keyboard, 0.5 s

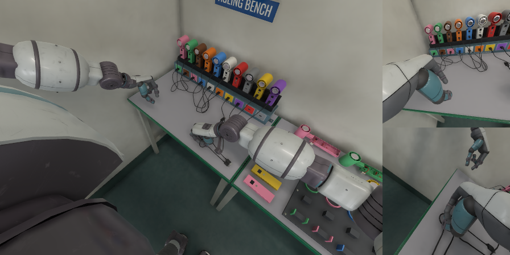R 41 727 413, -6 100 6, -81 -8 58, 0, tips 24 44 133, 29 60 134, 9 56 79. L -191 618 614, 33 94 -10, -33 2 -94, 11, tips 21 -36 153, 23 -81 154, 9 -54 93. Base. Camera 742, 0 82 57, 100 0 0

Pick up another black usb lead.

R> a7 r64 s27 k1 e11 j6
